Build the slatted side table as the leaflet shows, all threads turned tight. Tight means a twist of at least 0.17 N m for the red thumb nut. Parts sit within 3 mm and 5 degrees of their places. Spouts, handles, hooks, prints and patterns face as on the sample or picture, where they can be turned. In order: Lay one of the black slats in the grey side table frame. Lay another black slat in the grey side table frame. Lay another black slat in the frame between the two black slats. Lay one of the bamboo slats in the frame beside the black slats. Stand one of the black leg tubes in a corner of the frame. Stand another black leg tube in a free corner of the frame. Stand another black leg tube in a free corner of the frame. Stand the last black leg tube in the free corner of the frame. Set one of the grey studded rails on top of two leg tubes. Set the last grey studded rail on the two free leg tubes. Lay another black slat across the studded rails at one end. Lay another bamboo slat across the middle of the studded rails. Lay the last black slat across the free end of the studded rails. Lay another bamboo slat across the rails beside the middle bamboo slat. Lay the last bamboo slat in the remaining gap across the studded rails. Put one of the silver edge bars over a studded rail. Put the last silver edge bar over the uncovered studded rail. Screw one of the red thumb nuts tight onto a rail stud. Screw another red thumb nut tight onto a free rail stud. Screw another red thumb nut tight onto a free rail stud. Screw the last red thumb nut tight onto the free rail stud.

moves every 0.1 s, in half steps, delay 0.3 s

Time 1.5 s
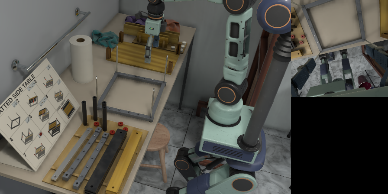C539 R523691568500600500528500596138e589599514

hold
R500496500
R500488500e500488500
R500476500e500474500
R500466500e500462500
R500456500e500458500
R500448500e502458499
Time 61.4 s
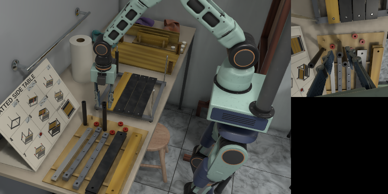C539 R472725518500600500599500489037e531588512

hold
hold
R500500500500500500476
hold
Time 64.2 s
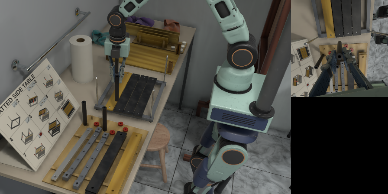C539 R487700535500600500599500489018e549572518

R562470573
R562470573501500497500
R562468573
R561470572501500497500
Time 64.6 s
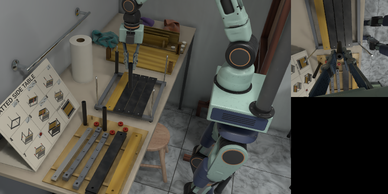C539 R501694551501600499599499489018e559567523

R562470573
R563468575501500497500
R562468573
R562470573501500497500
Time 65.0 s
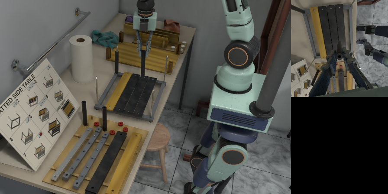C539 R515687568502600499599498489018e568563526

R562470573
R561470572501500497500
R556472567
R550478559499500498500
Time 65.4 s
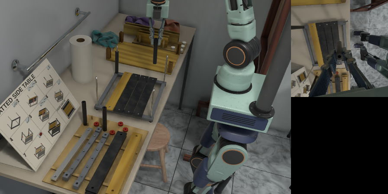C539 R529680584504600499599496489018e575562528

R536492542
R524508528
R509516513
R502518504502500499500e499504512
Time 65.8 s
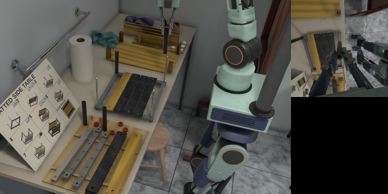C539 R541674598505600499599495489018e578562532

R500512500
R500504500
hold
hold
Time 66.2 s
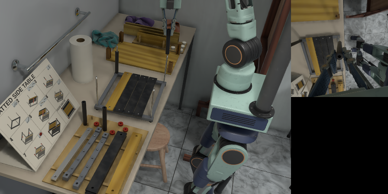C539 R543678600505600499599495489018e577563535

R500504500
R502510499
R502512499
R500510500
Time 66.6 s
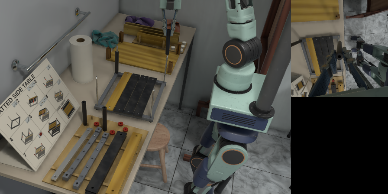C539 R543678600505600499599495489018e578563535

R500508500
R500508500
hold
hold
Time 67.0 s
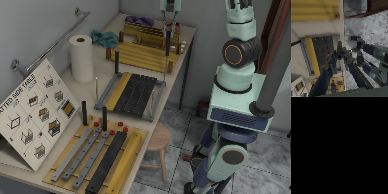C539 R543680600505600499599495489018e577563536

hold
R497504499
R496512500500502500500
R500520500499502503500
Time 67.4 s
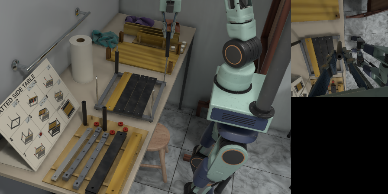C539 R543681600505600499599495489018e577564536

R504524500499500507500
R508530498500500509500
R508540498500500509500
R504558500501500506500
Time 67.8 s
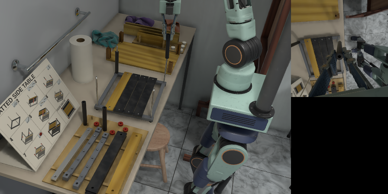C539 R544684600505600499599495489018e576564537

R502572499
R500582500
R500586500
R500582500
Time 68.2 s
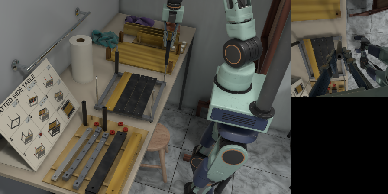C539 R545695600499600500599501489018e576566541

R500572500
R500556500
R500540500
R500524500
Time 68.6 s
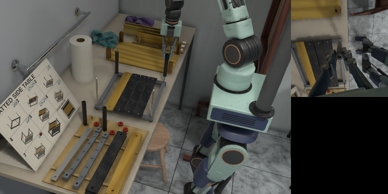C539 R545713600499600500599501489018e570573550

R500516500
R500508500
R500504500
hold
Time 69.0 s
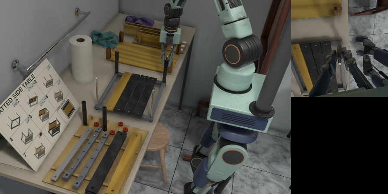C539 R545722600499600500599501489018e566578556

hold
R500500500500500500512
hold
hold
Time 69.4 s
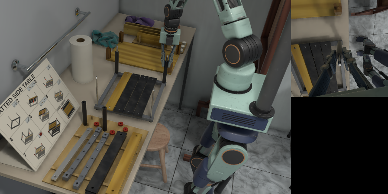C539 R545722600499600500599501489018e566579556

hold
hold
hold
hold
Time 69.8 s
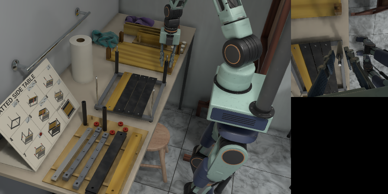C539 R545722600499600500599501489030e566579556

hold
hold
hold
R500490500500500500506
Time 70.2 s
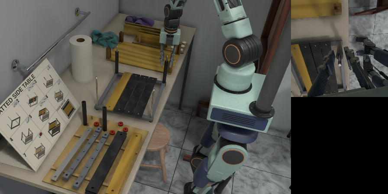C539 R545722600499600500599501489030e566579556

R500478500
R500462500
R499450498
R497436495
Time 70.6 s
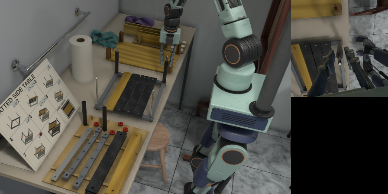C539 R545721600499600500599501489032e566578556

R492426489
R479420473
R465424455
R448446437
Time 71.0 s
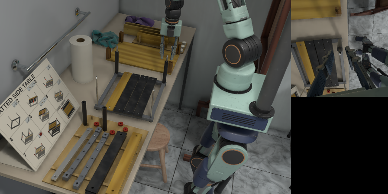C539 R545708599499600500599501489036e570572549

R439474424499500498500
R435496417
R434508415
R434512415
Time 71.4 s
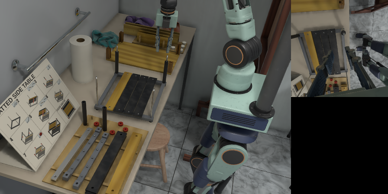C539 R536694588499600500599501489036e573565536

R432512416
R432512416e476504481
R433512418
R436510419
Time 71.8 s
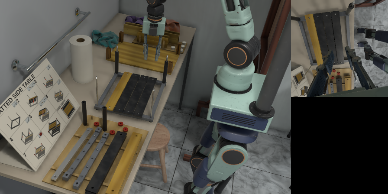C539 R521696570500600500599500489036e569564529

R435510417500498500500
R435512417
R432512416
R436510419
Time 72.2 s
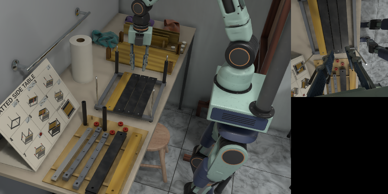C539 R506698551500600500599500489036e562565523

R436510419
R433510418
R433512418
R439516424
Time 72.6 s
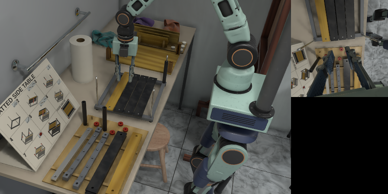C539 R491701533500600501599500489036e553569517

R444522430
R463538452
R480552475
R492544493
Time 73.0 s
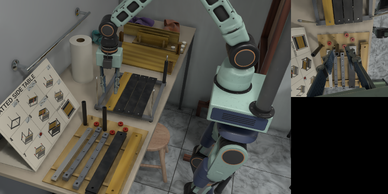C539 R477704515500600501599500489036e544575509

R497528499
R502514499
hold
hold
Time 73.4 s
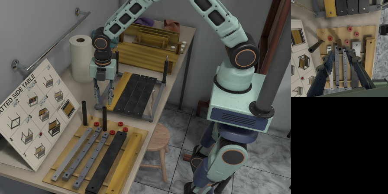C539 R473713510500600501599500489036e536582506

hold
R501506502
R501514502
R500528500
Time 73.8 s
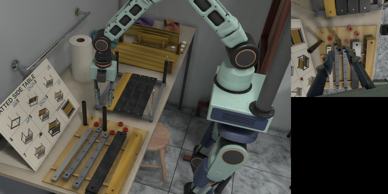C539 R473714510500600500599500490036e536582506

R499538498
R500540500
R500536500
R500526500
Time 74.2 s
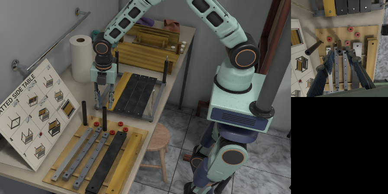C539 R473719510500600500599500490036e534584506

R500516500e494508510
Re498504510
hold
R500500500
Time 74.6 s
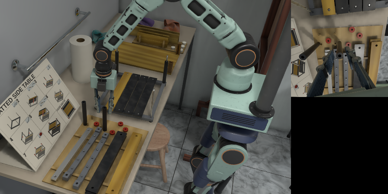C539 R473726510500600500599500490036e530588506

hold
R500502500500500500478
hold
hold
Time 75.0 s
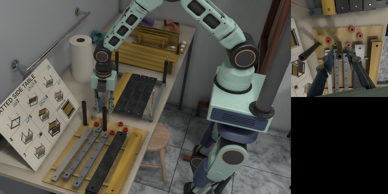C539 R473726510500600500599500490036e530589508

hold
R500500500500500500492
hold
hold
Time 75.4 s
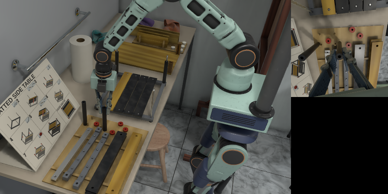C539 R473727510500600500599500490018e530589508

R500500500500500500504
hold
hold
hold
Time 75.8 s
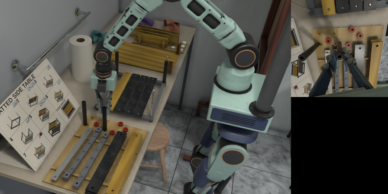C539 R473727510500600500599500490018e530589508

hold
R500490500
R500478500
R500462500
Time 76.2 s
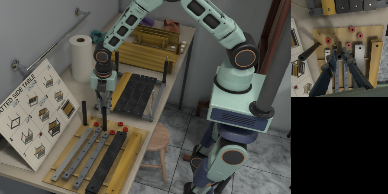C539 R473727510500600500599500490018e530589508

R500448500
R501436502
R498428505
R494418514
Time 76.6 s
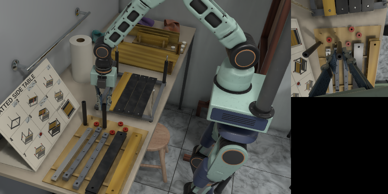C539 R473720510500600500599501489018e532586507

R492412527500500500500
R489414542499500503500
R485422556
R480432569501500502500
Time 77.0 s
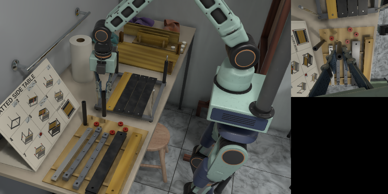C539 R472703512499600500599501490018e540578508

R476442579501500502500
R476448579499500503500
R476450579500500504500
R480456572
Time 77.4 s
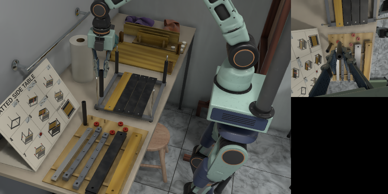C539 R469687526497600500599503490018e546573512

R484466559502500504500
R487484543
R492502527
R496514514
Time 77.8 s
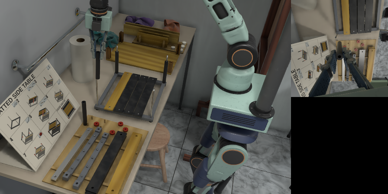C539 R464676542495600500599505490018e547574518

R498518505
R500512500
hold
hold
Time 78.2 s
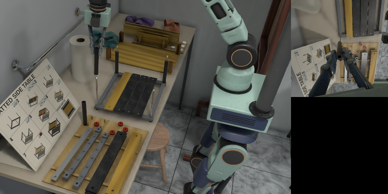C539 R463677547494600501599506490018e545576521

hold
R500504500
R502510499
R502512499
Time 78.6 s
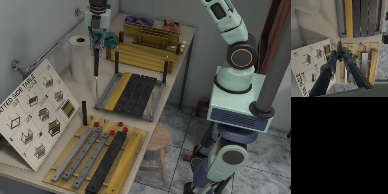C539 R463678547494600501599506490018e545576521

R500510500
R500508500
R502508499
hold
